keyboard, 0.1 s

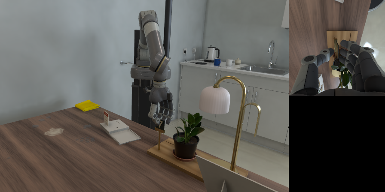R 91 427 1004, 7 100 6, 70 -9 71, 18, tips 0 -21 176, 30 19 178, 0 20 179, -30 19 178. Base. Camera 616, 1 29 96, 100 -3 0

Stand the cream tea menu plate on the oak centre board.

> r10
